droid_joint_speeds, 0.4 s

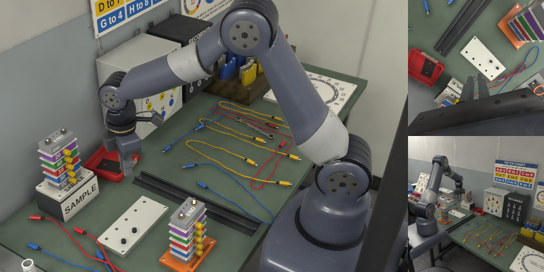R joints -17 42 77 0 61 -44, 542 144 171, 1 0 -100, -88 48 -1, 12. Torso joints 516. Base. Camera -93 826 943, 42 -69 -59, -85 -52 1

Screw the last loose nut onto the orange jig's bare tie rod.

[-0.08, -0.39, 0.48, 0.00, -0.09, -1.63, 1.00, 0.000, 0.000, 0.000, 0.000]
